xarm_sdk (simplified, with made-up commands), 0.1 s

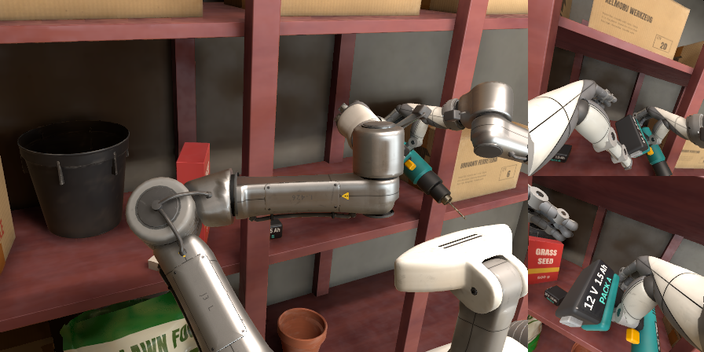R 536 -238 246, 35 33 -88, 92 7 39, 35, tips 14 22 134, 26 74 135, 7 74 135, -11 74 131. L 459 -136 319, 40 -78 -48, -90 -22 -38, 104, tips 9 10 133, 25 -112 135, 7 -113 135, -11 -113 131. Camera -264 486 612, 82 -42 -39, -44 -89 4
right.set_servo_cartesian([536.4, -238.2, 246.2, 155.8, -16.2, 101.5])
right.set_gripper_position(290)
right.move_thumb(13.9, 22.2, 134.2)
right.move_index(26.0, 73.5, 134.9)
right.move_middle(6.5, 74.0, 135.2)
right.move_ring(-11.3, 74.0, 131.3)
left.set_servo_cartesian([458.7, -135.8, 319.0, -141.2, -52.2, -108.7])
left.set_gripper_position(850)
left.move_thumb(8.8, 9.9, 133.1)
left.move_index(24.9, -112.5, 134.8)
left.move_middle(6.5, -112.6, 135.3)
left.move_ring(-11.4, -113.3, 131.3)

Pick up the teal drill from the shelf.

right.set_servo_cartesian([535.2, -239.1, 249.0, 156.2, -15.4, 101.4])
right.set_gripper_position(169)
right.move_thumb(20.9, 74.2, 109.3)
right.move_index(22.3, 46.1, 124.2)
right.move_middle(6.2, 60.1, 130.1)
right.move_ring(-11.2, 66.3, 128.6)
left.set_servo_cartesian([458.6, -137.0, 318.5, -141.2, -52.1, -108.7])
